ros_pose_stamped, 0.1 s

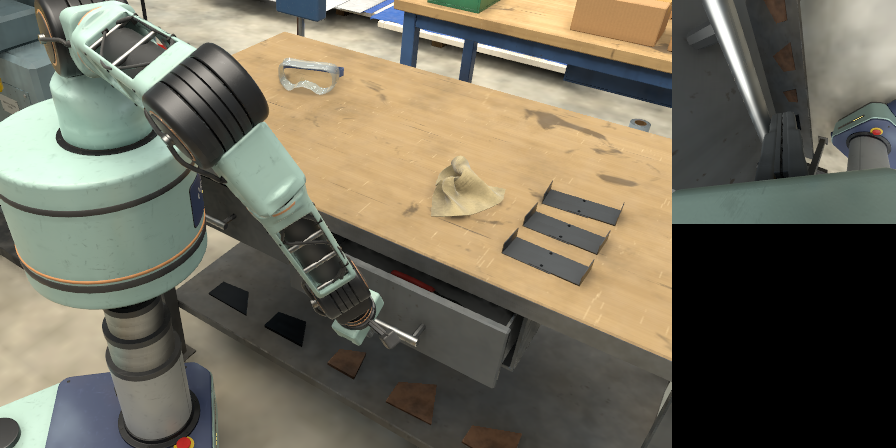R 457 -237 28, 35 35 -87, -61 -61 -50, 0. Camera 233 -1007 875, 15 79 -60, 98 -18 2
pose: {position: {x: 0.4572, y: -0.2374, z: 0.0278}, orientation: {x: -0.893, y: 0.371, z: -0.099, w: 0.237}}
gripper: {position: 0.0000}

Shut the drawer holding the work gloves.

pose: {position: {x: 0.4777, y: -0.2155, z: 0.0293}, orientation: {x: -0.892, y: 0.369, z: -0.098, w: 0.240}}
gripper: {position: 0.0004}
